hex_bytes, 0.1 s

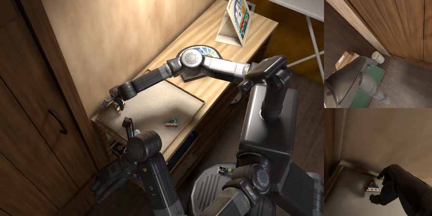R -237 1196 867, 0 100 0, -59 0 81, 35, tips 15 11 125, 15 79 126, 6 44 74, -10 40 66, -21 39 59. L -157 877 337, 0 100 1, 93 -1 36, 96, tips 15 12 123, 21 -106 124, 4 -106 125, -13 -107 122, -28 -104 102. Base. Camera 1240, -1 82 57, 100 1 0

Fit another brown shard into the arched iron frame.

7FF80181F800800800AE98008008008007ED800800800800800800800800800800800800800800800800000800800800800800800800800800800800800800800800800800800
